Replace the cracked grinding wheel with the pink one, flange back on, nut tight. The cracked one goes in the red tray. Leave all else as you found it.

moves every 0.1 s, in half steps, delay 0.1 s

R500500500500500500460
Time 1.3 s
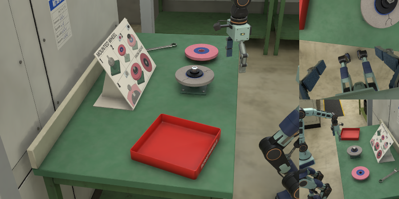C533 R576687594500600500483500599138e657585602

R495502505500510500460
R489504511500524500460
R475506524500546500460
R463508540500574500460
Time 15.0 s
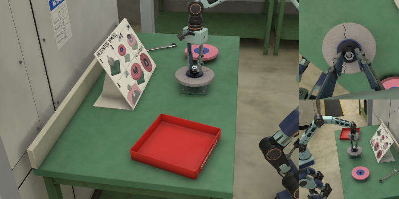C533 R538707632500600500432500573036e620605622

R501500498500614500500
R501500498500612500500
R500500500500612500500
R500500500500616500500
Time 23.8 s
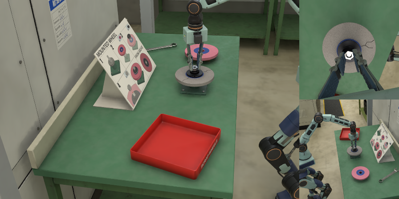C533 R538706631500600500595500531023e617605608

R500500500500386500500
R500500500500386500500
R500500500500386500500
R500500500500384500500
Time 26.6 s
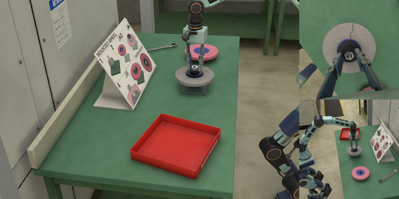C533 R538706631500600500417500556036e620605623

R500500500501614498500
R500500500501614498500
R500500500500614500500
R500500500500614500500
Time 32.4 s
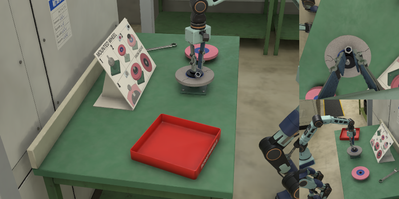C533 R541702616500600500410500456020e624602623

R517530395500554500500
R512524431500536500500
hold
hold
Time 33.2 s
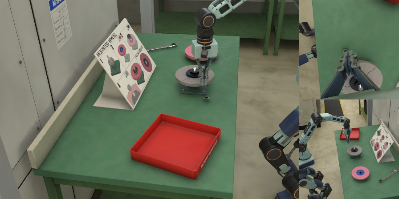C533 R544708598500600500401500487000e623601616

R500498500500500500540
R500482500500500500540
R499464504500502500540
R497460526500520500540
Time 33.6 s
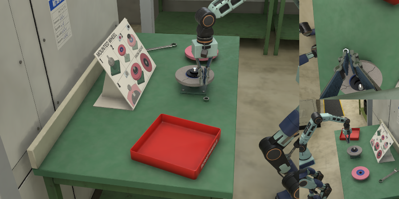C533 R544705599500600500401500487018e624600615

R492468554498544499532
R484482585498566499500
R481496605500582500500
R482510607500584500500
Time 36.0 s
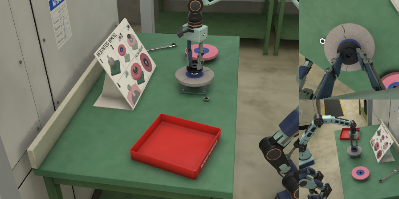C533 R537700630500600500431500572043e621604620

R457494406500552500500
R449514389500562500500
R449524389500562500500
R452540398499558502500
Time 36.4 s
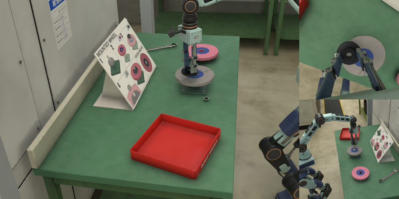C533 R528699609501600500464500593043e612610609

R459560413499550502500
R471580438499536502500
R481592464499522502500
R492588483499510502500
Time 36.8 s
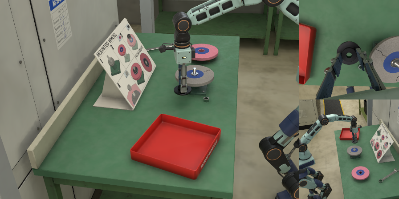C533 R521712593501600500495500600043e605618602

R499574496499504502500
R501546502
R501524502
hold
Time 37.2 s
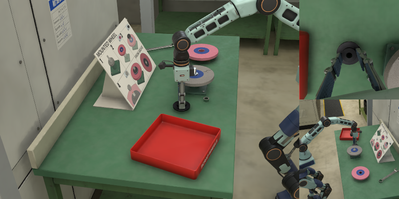C533 R520729591500600500500500600043e600624600

hold
R500500500501500498513
hold
R500500500500500500500
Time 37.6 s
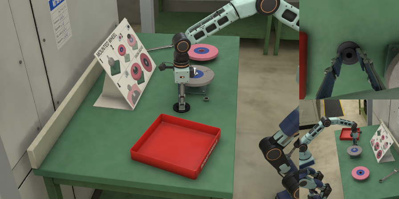C533 R520729591500600500500500600047e600625600

hold
hold
hold
R502480501
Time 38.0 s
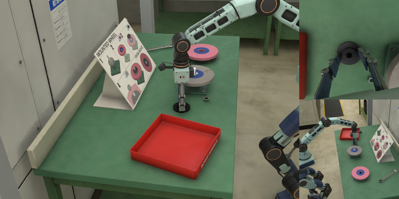C533 R520729591500600500500500600056e600624600

R502454501
R501418502498500499500
R505394505496502499500
R518386517490506499500
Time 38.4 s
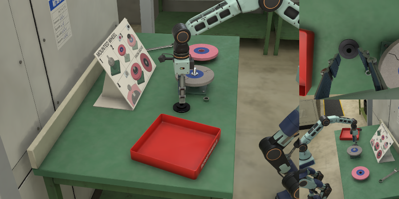C533 R520713592500600499500501600056e605618601

R534392530481510501500
R553424551470514503500
R571456568460520502485
R582480580453524504500
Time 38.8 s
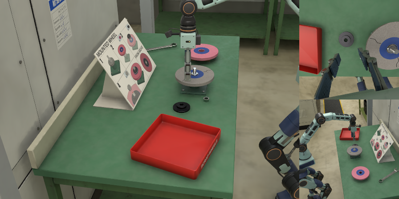C533 R531696602497598478511522597053e618604613

R584494582450526508500
R581502584449526511500
R578504589449528513500
R572504589450530516500
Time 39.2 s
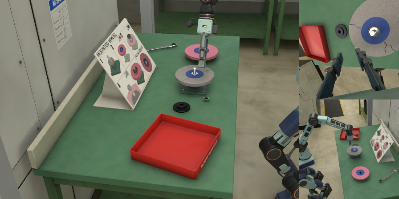C533 R547695618484585450524553582041e632598626

R564506587452530518500
R552510584453530523500
R544514584454530525500
R534516581458530526500
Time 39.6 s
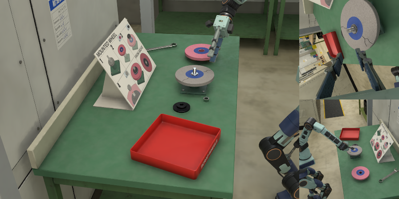C533 R561697639455554429528584546041e644601648

R527522579459532529500
R520534572463530532500e530578605
R517548562465526532500
R509548537472516526500
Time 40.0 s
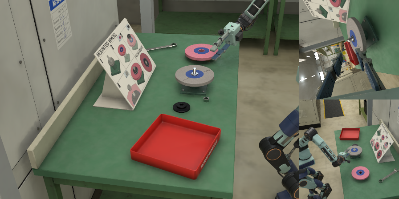C533 R565704655431519431513598514041e650617670

R501542513483506516500
R498524499494502509500
R500508500
hold
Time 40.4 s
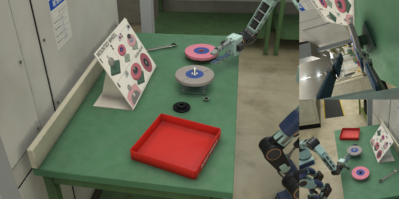C533 R565710657427507432505600505041e650628678

R500500500
R499502498
R492514492498500501500
R485530486495500505500
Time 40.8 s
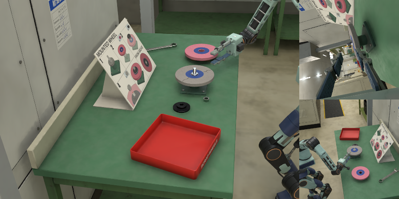C533 R565711656427507432505600505041e649629678

R475542477492500506500
R467544468492500508500
R460530463
R460512463
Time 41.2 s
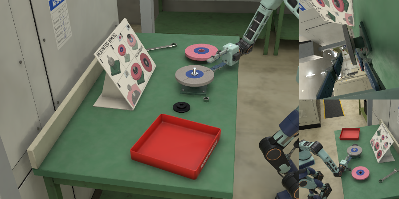C533 R559719651427500431500600500041e645638682

R464502464
R467500468
R477500479
R487500488
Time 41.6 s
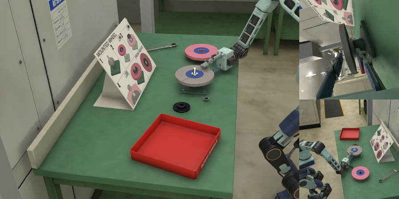C533 R551719643427500431500600500041e640641680

R493500494
hold
hold
R500498500500500500460
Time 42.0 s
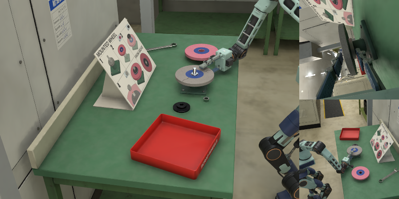C533 R550719642427500431500600500041e639641680

R500500500500500500460
R500500500500500500460
hold
hold
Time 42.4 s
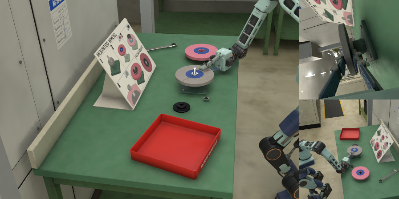C533 R550719642427500431500600500016e639640680

hold
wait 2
R500498500497500505500
R500492500494500509500
R500480500494500507500
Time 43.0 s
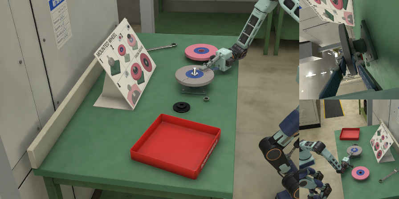C533 R550719642427499431499600499016e639641680

R500462500
R500444500
R499432498
R496416484497496503500
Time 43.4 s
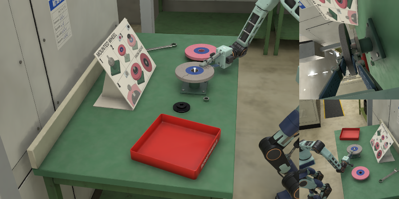C533 R550711643427497432498600498016e642634678

R490410466498490501500
R478426436500480500500
R467452406502472501500
R459474388502468499500
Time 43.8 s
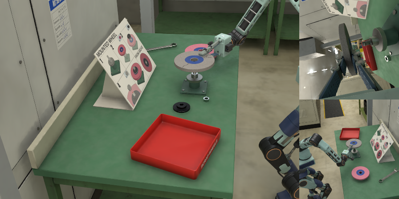C533 R548696635433500426500600499016e641623671

R458486385504468499500
R460490386504470499500
R460496386505474497500
R460500384505476497500
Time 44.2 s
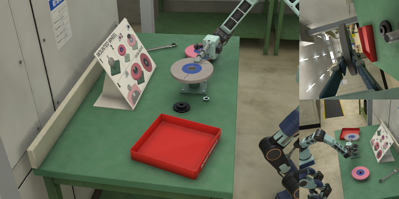C533 R538693607456508411504600507016e626622659

R460504386507480498500
R461510388507484498500
R461514390506488500500
R460520392506492500500
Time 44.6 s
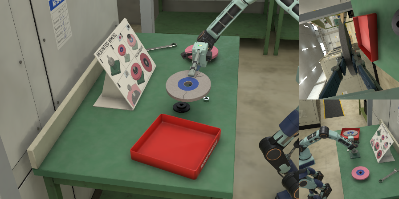C533 R529695581471517406506599516016e614625648

R460522392509494498500
R462524395509496498500
R462526395509496498500
R460526394509496498500
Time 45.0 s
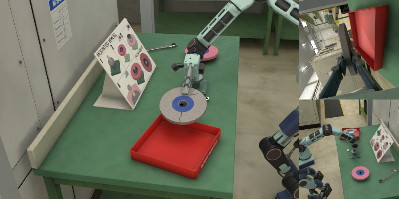C533 R522700560476525406507597525016e606627638

R461524399507498498500
R469518423504500499500
R479510447502500501500
R488502476499500502500
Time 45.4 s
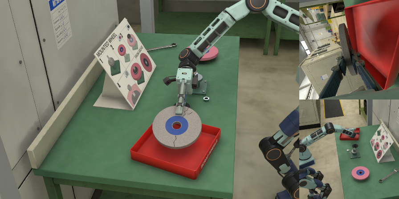C533 R513707536480535408508594534016e597633621

hold
hold
hold
R499494502493500502500
